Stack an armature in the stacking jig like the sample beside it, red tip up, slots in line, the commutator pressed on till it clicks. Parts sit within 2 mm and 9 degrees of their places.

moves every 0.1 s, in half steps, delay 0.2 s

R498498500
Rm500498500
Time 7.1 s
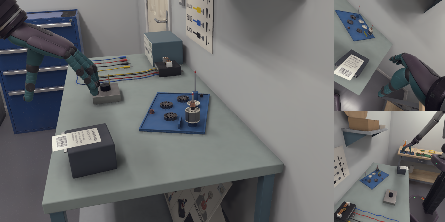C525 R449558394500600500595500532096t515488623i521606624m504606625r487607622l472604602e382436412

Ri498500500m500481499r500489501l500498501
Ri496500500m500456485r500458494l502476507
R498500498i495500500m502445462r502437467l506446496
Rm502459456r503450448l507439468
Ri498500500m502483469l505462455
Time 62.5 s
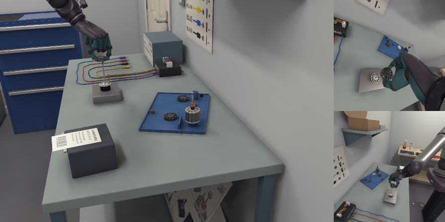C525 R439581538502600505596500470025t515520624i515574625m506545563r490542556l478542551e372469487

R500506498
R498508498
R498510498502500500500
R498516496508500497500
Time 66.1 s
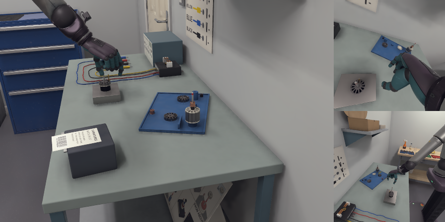C525 R452590517505598519598499479034t515513625i515580626m506543574r490540566l478539559e375470485

R623502415488474499500
R625504415488474499500
R623508415488474499500
R614522420490478501500
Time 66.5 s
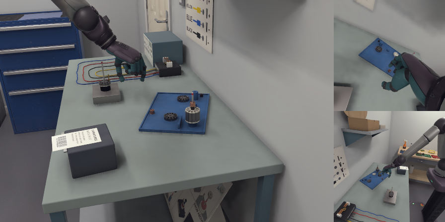C525 R469591505502599513600499491034t515513625i515580626m506543574r490540566l478539559e390473475

R596540430494482501500
R572560446496488500500
R547574464
R526572480
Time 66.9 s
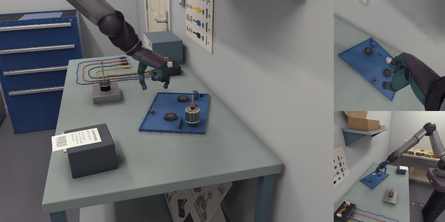C525 R489594492500600507600500505034t515513625i515580626m506543574r490540566l478539559e406481457

R511560489
R503538494
R500520496
hold
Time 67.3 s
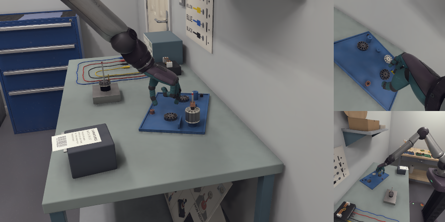C525 R497606486499600505600500509034t515513625i515580626m506543574r490540566l478539559e414489457

hold
hold
R498498500
hold
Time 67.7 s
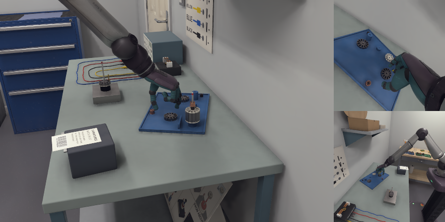C525 R497609486500600505600500509034t515513625i515580626m506543574r490540566l478539559e415490460

hold
hold
R498500500
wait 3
R505506494
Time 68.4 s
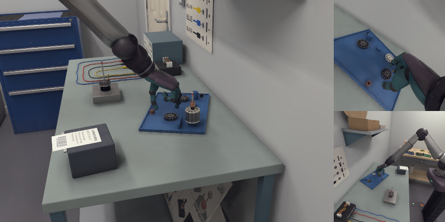C525 R497609486500600505600500509034t515513625i515580626m506543574r490540566l478539559e415490460

R513514489
R517524487
R513530489
R507528491
R504526496t501506500i500494500
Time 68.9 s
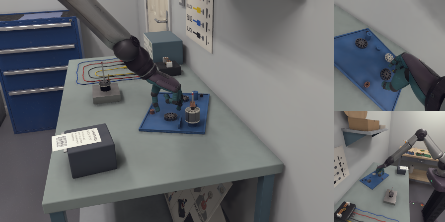C525 R499611485499600505600500509034t515513625i515580626m506543574r490540566l478539559e417492459

R500518498t501502500i500498500
Rt501507499i500493499m500500498r500500499l501500499
R498504498t500504500i500494500m500500501r500500501l501500500
Rt500504500i500495500m500500501
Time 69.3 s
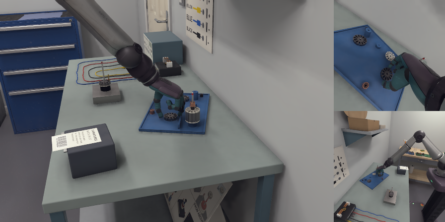C525 R500615484500600505600500509029t515516625i515577626m506543574r490540566l478539559e419496462

Rt500501500i500498500m500500501r500500501
Rt500506499i500494499m500500498r500500498l500500499
Rt501510498i501491498m500500497r500500497l500500497
Rt500509498m500500497
R498494498t500510498i501489498m500500497r500500497l501500497
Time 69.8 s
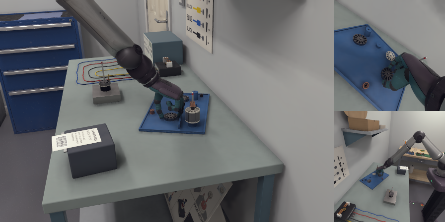C525 R500616484500600505600500509026t515519624i515575626m506543574r490540566l479539559e419496463

R498480498m500500497r500500497
R498456498m500500497l501501498e492478451
R496430500m500500497r499500497l500500498e482466429
R490406503500502500500e470454430
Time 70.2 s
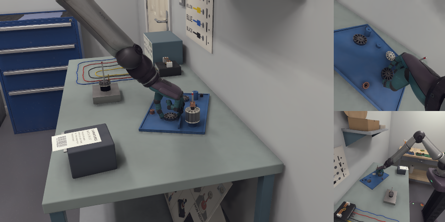C525 R500616484500600505600500509024t515520624i515574625m506543570r491540562l479539556e419495462

R479388512500508500500t501510499m500500497r500501497l500500498e453442448
R464382525500512500500e440432479
R443388539500516500500m500500497r500501498l500501498e426428508
R422406553500518500500e421430535
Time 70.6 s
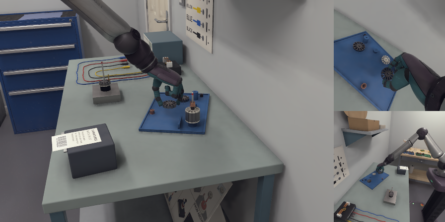C525 R499603485500600505600500508024t515519624i515574625m506544567r490540559l479539553e414488453

R403428566500520500500e416436553
R392450575500522500500m500501499r500501499l500501499e419446561
R384468580500522500500
R380480582500522500500
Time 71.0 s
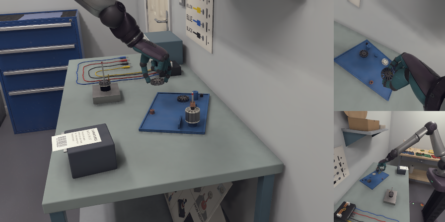C525 R489587492501600505600499498024t515519624i515574625m506544564r490541557l479540552e402477456

R380486582500522500500r499502499l500501500
R380490582500522500500
R380490582500520500500
R380492580500520502500
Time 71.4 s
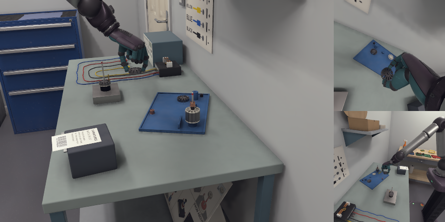C525 R472583504501600505599499487025t515519624i515574625m506544563r490542556l478541551e389470466

R384490578500520502500
R394492571500516502500e474496526
R409492562
R428492546
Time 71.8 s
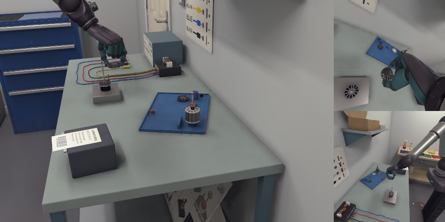C525 R453581518502600505597499476025t515519624i515574625m506544563r490543556l478542551e381468473

R447494535
R464496521
hold
R492498503
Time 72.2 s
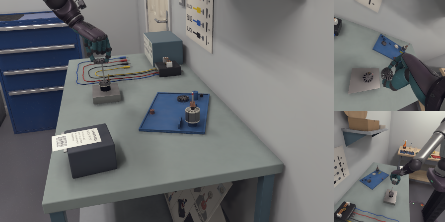C525 R439580528502600505595500470025t515519624i515574625m506544563r490543556l478542551e378467476

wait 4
R500498496
R499498494
hold
R500498496
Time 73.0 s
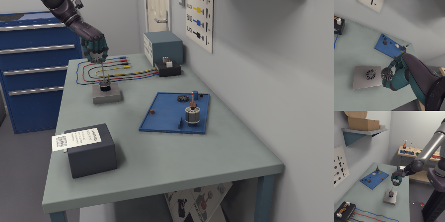C525 R436580530502600505596500470025t515519624i515574625m506544563r490543556l478542551e378467476

hold
hold
R501500508
R504500518
R509500531
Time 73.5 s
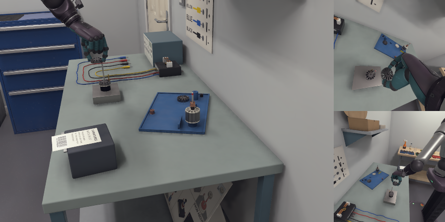C525 R436580530502600505596500470025t515519624i515574625m506544563r490543556l478542551e378467476

R511500539
R509500539500498500500
R507502532
R504502518
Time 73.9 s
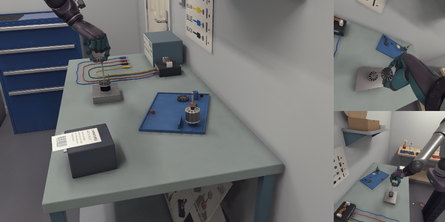C525 R438580534502600505596500470025t515519624i515574625m506544563r490543556l478542551e379469479

R501504508
R500506500
R498508498
R500510498
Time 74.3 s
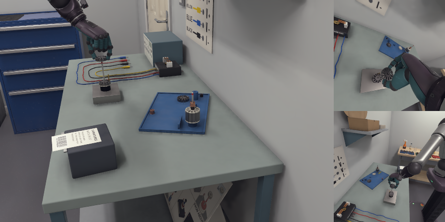C525 R439581539502600505596500471025t515519624i515574625m506544563r490543556l478542551e381471482

R500512496t499511498
R500516496506500498500
R499522494512500495500
R499534492519500492500
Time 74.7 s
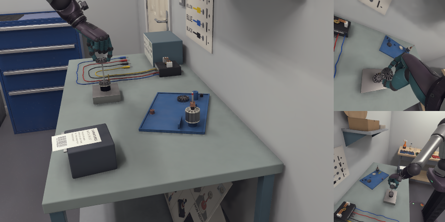C525 R439583539502600505596500471025t515519624i515574625m506544563r490543556l478542551e382471483

R499544490523500492500
R497554492520500494500t502510498
R498556494
R498556496e523526530
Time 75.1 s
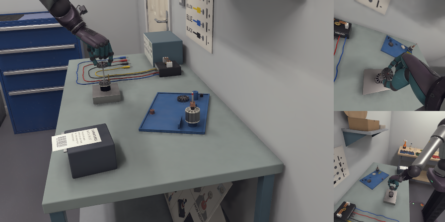C525 R439588539505599513596499471025t514520624i515574625m506544563r490543556l478542551e382472484

R498554496
R500544496
R500530496t501508499i501492499
R500516498t500503500i500497500
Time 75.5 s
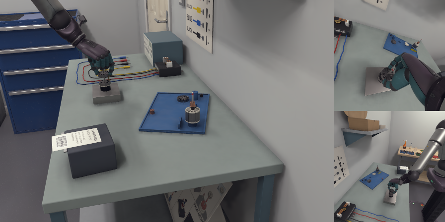C525 R439597538506598518596499471025t515519624i515574625m506544563r490543556l478542551e384475488

R498508498t500499500i500501500
Rt500497500i500503500
Rt500495500i500505500
Rt500495500i500505500m500499505r500498504l501498504
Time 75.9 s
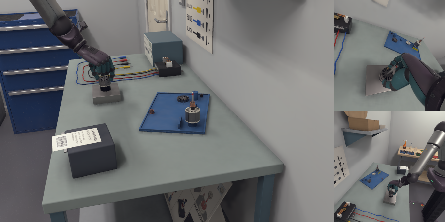C525 R439601538506598518596499471026t515518624i515575625m506544563r490543556l478542551e386478491

Rt500497500m500500506r500499503l500499503
Rm500500507r500498506l501498506
Rm500500506l500499503
R497492492m500499505r500500504l500500503
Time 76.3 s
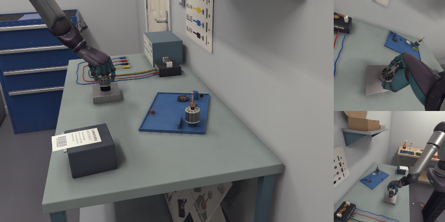C525 R439602538506598518596499471034t515513624i515580625m506544567r490542559l478540553e386478491

R495482484r500500502l500500502
R493466470r500500502l501499502
R490450455r500500502l501499502
R506442447i500499500r500500502
